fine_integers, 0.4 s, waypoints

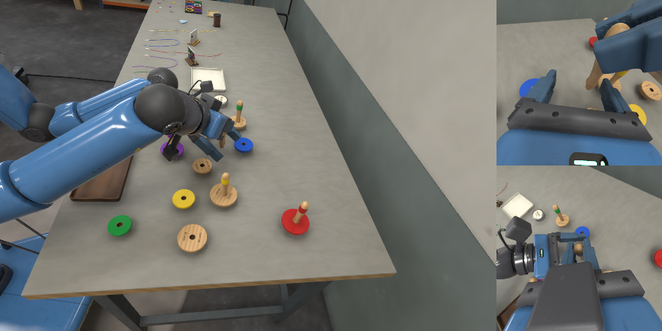R 658 280 173, 37 70 -61, 89 -46 0, 18. L 669 292 89, 82 -35 -46, -39 -92 0, 83. Camera 705 -186 558, 4 67 -74, 99 9 14
65812,27954,17269,-21096,-12792,-10415,1816,66891,29178,8919,24710,-4979,14993,8300

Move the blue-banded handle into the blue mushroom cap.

66569,33542,18203,-21432,-12547,-10568,39,67823,37778,6512,25059,-4479,15070,8300
